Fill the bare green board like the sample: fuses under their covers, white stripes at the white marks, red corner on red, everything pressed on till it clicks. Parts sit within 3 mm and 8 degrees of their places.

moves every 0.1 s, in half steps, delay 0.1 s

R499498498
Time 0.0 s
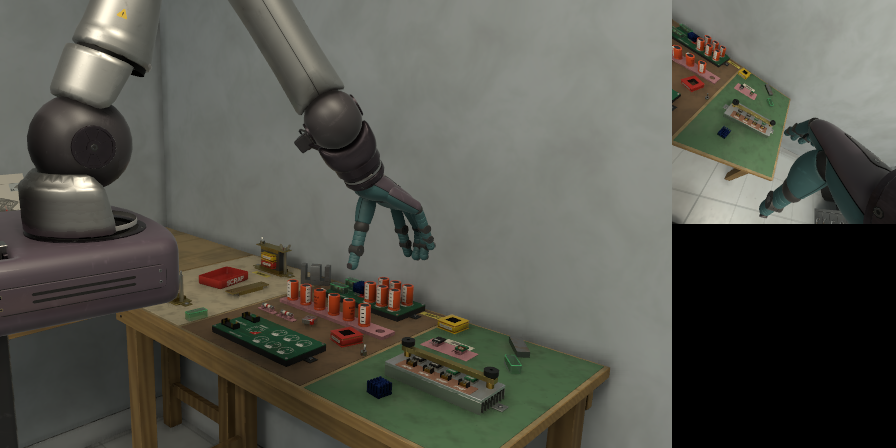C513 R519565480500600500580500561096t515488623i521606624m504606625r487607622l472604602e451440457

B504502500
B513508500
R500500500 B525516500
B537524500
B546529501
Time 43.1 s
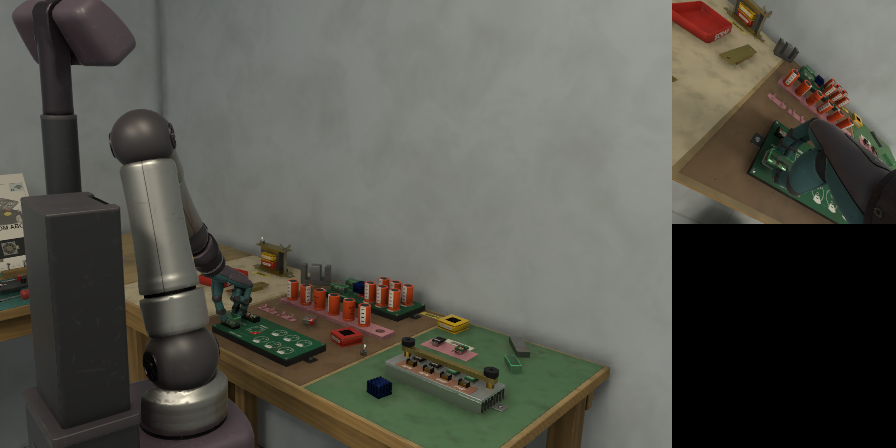C513 R443634593500600499570501571017t515530624i524562625m506562625r489543556l478542551e423526503

R499518498
R498516496
R500518496
hold
hold
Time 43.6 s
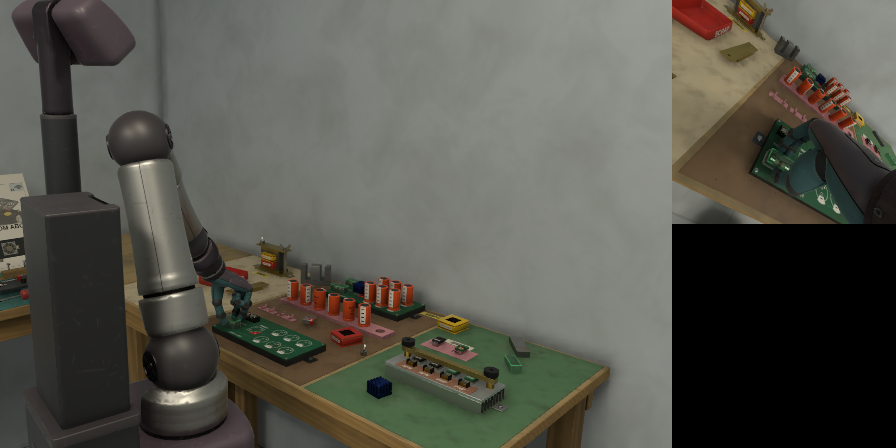C513 R443636593500600500570500571017t515530624i523562625m506562625r489543556l478542551e422526504

hold
R500516496t503527490i498487496m499488495
R500518496t503528489
R500520496
R500522496i498486495
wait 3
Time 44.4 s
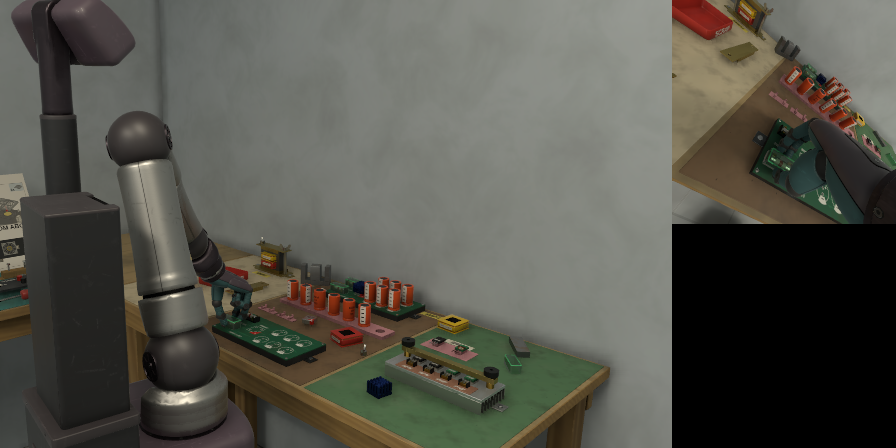C513 R443636593500600500570500571017t514530624i523562625m506562624r489543556l478542551e422527505

R500512496t502514496i499493498m500493498
R499506498t500500501i500499500m500499500
R499500498t500498500i500502500m500502500
R499496498t500496500i500504500m500504500
R501482497t500495499i500506500m500506500r500499502l500499501
R506466495t501495500i500506500m500506500r501497503l501497503
R517442494500502500500t501497500r500499505l500499504
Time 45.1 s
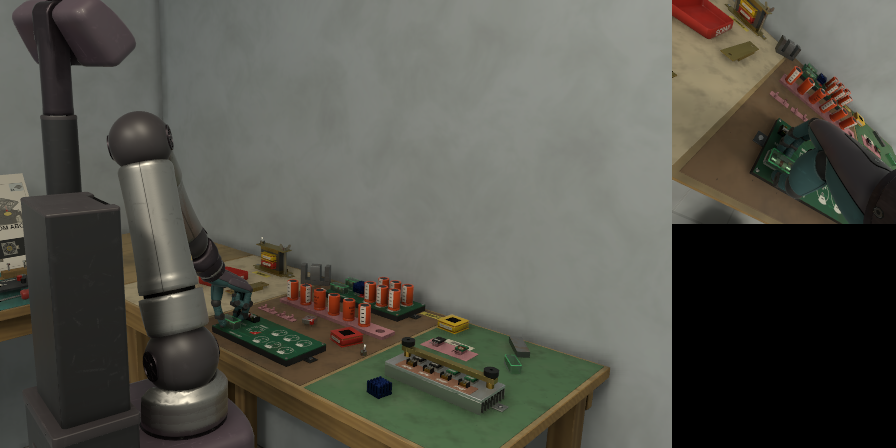C513 R443636593500600499570501571026t514526624i523566625m506567625r490543556l478542551e422527504

R529422490500504500500t501497500i500503500m500503500r500499503l501499503
R549414486500508500500t500498500r500501505l500501504
R569420481500512500500r500499505l501499504
R596442473500516500500r500499505l501499504
R620468466500518500500i500501500r500500502
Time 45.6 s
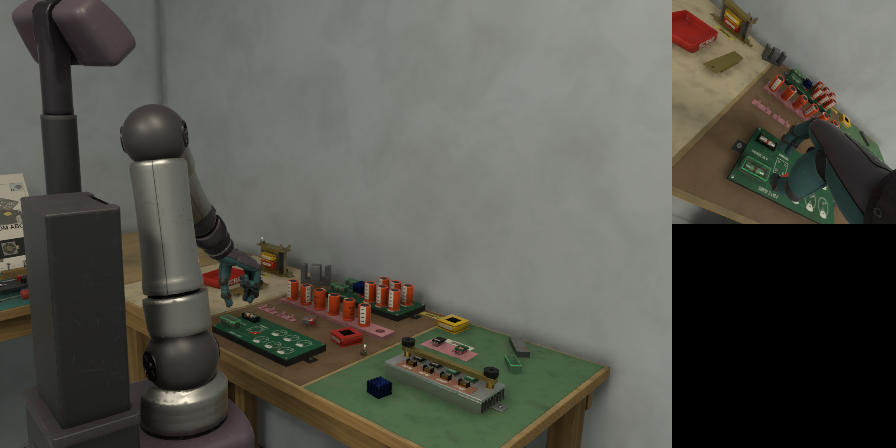C513 R450621591500600499573501568035t515521624i523572625m506572625r490541563l478540557e431523495

R642488457500520500500r500500501
R658498453500524500500
R670500451500526500500
R678500449500528500500
R682498447502528499500
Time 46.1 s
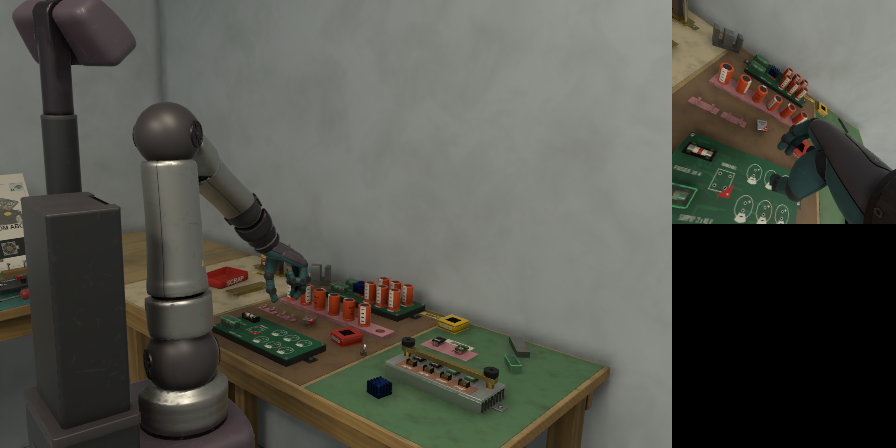C513 R478618584499600499582501557036t515521624i523572625m506572625r490540566l479539559e436522491

R684498446501528497500
R684498446501528497500
R686500446499528498500
R686500446499528498500
R686500446501528497500
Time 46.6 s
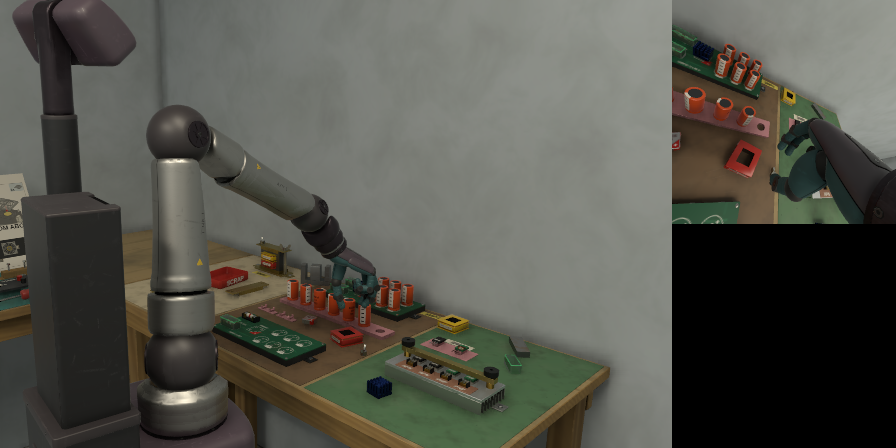C513 R516618573499600499592501539036t515521624i523572625m506572625r490540566l479539560e439524503

R683498445502528499500
R683498445502528499500
R680498444500528500500e598546569
R677500446499528498500
R667500448501526497500
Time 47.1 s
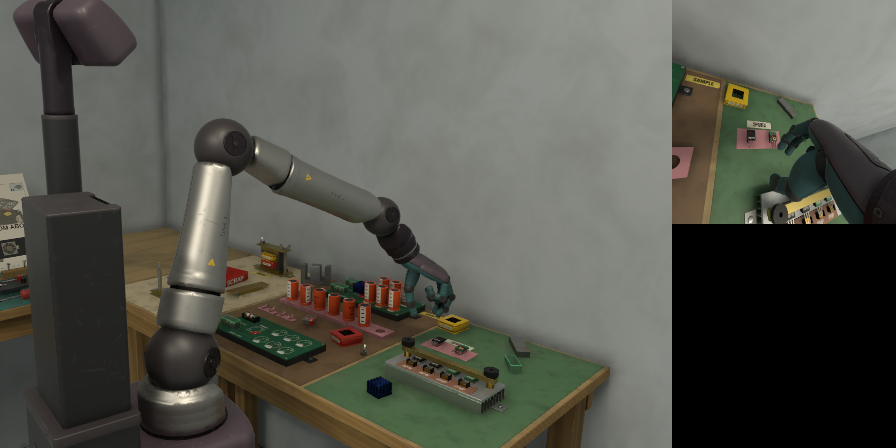C513 R554617563499600499598501520036t515521624i523573625m506572625r490540566l479539560e455531518

R653500453501524497500
R632500459502520499500
R609504467502518499500
R583520473502514499500
R560540481499510498500
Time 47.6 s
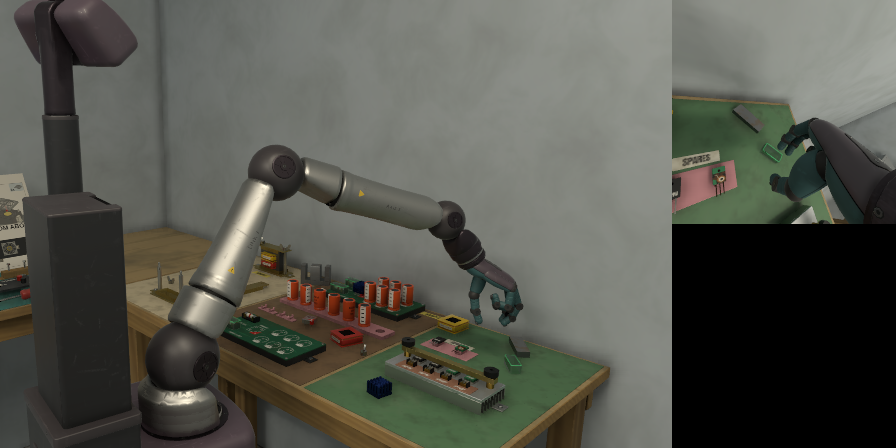C513 R585618554499600500600501504036t515521624i523573625m506572625r490540566l479539560e476542526

R537560488
R521566494
R509560495
R503544496
R498526496
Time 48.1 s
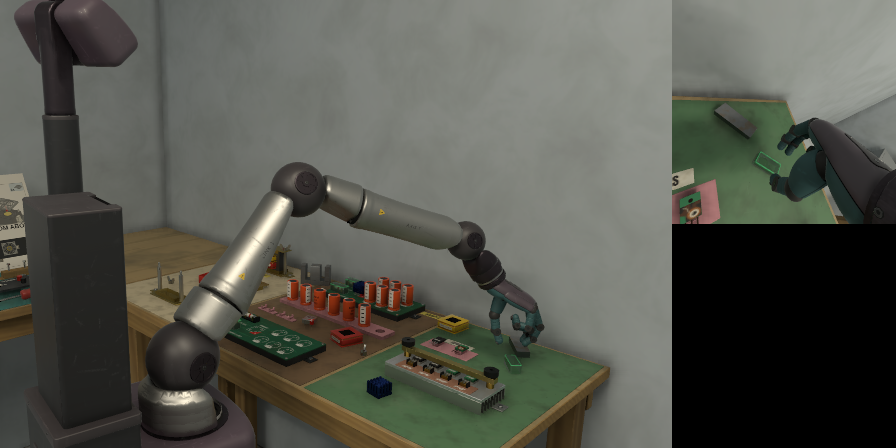C513 R593629552499600499600501499036t515521624i523573625m506572625r490540566l479539560e484549529

hold
hold
hold
hold
R504506500502502499500
R510516502
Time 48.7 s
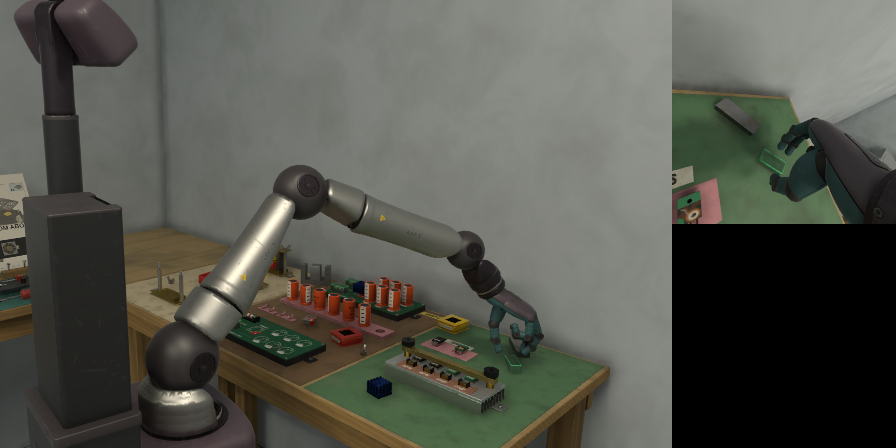C513 R593632551500600499600500499036t515521624i523573625m506572625r490540566l479539560e485550530

R510530502
R507538501502500499500t500504500i500496500m500496500
R503534501
R500524500t500504500i500496500
Rt500503500i500496500m500496500
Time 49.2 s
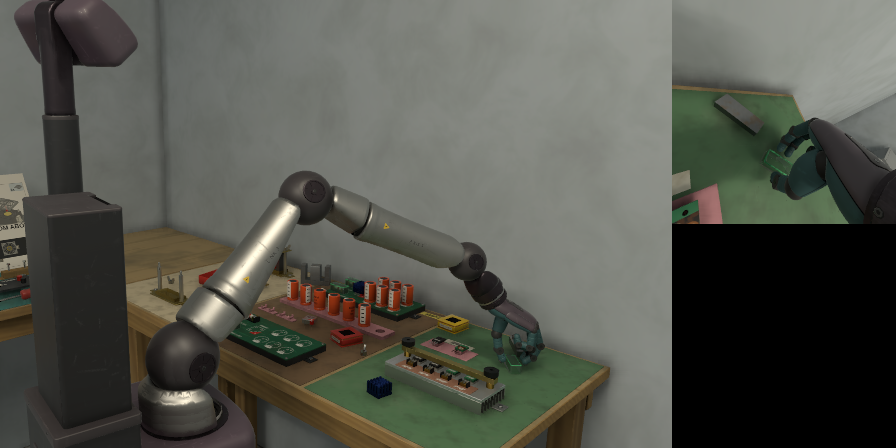C513 R595638552500600500600500499030t515524624i523570625m506569625r490540566l479539560e487553531

Rt500503500i500496500
R499500498t500503500i500496500m500496500
Rt500503500i500495500m500496500
Rt500503500i500495500
Rt500499500i501500500m500501500
Rt501508498i500498499m500498499r500500499l500500499
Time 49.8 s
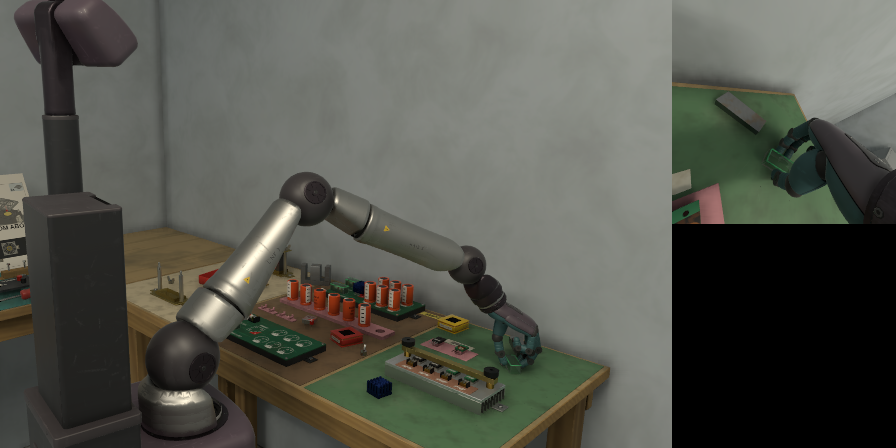C513 R595639552500600500600500499021t515528624i524563626m506563625r490540566l479539560e487553532

Rt501515496i499494498m500495498r500500497l500500497
R499492498t502520494i498491497m500492497l501500497
R499480498t502518495m500492497r500500497
R497452499i498489497m499490497r500500497l501501497
R494422501
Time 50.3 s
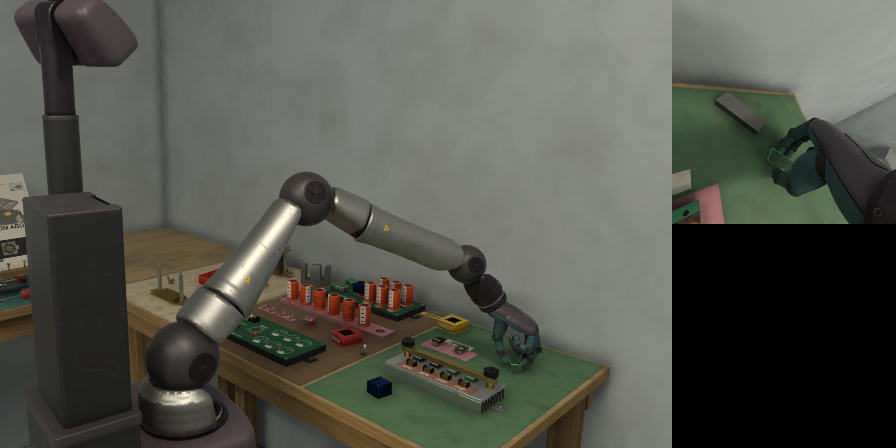C513 R595639552500600500600500499018t515530624i524563625m506563625r490540563l479539557e487553531

R482398505500498500500t502518494r500500497l500500498
R467386510500494500500r500501497l500500498
R444398518500490500500
R421424525500488500500
R393454537500484500500t501518494m500492496r500501498l500501499
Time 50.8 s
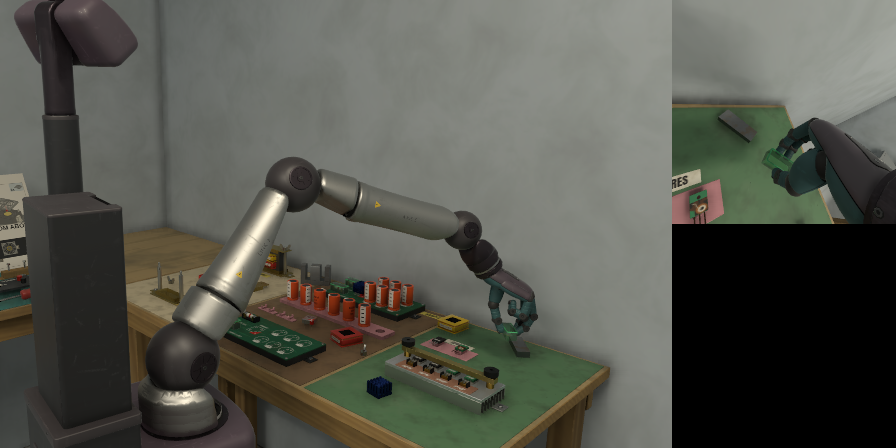C513 R591620554501600500600499501018t515530624i523563626m506562625r490541558l479540553e480545527

R369478547501480502500
R348490555501474502500
R332496559499472503500r499501499l500501499
R323498563498470501500
R317500564498470501500
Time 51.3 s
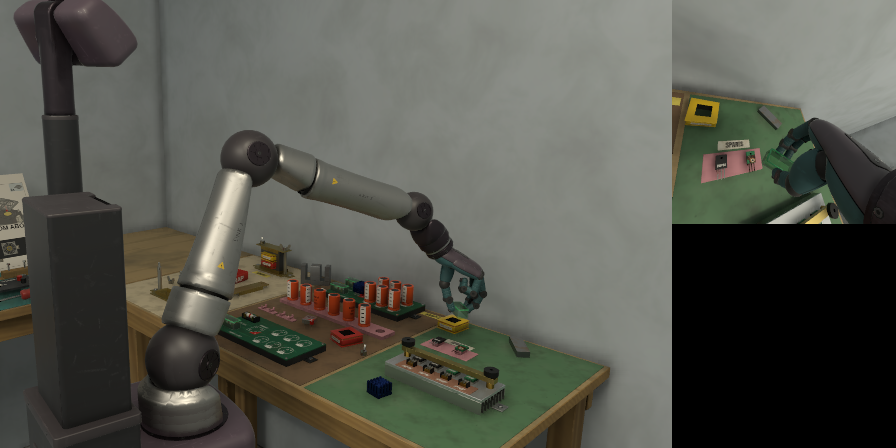C513 R564614564500600501599500516018t515530624i523562626m506563625r490542557l478541552e460533522

R315500565500470500500
R315500565500470500500
R315498565501470502500
R315498565501470502500e442482444
R315498565499470503500
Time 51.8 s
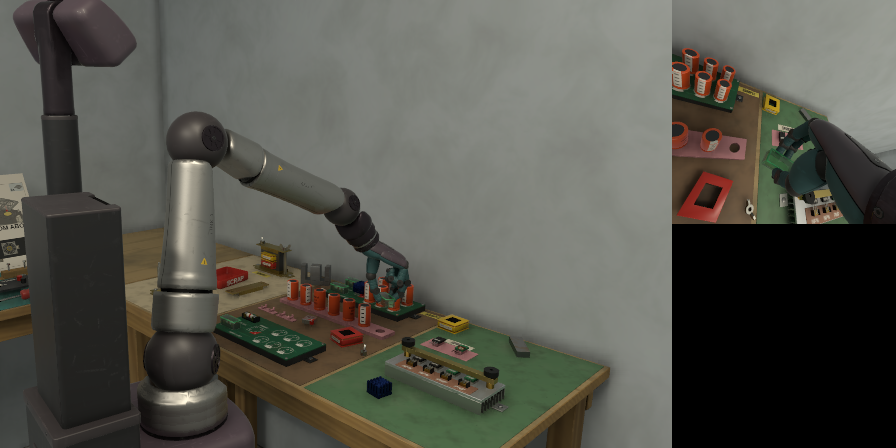C513 R530614576501600500594499535018t515530624i523562626m506563625r490542556l478542551e442526510

R315500565499468503500
R315500565500470500500
R317498564500470500500
R324508561500472500500
R339522558501472502500
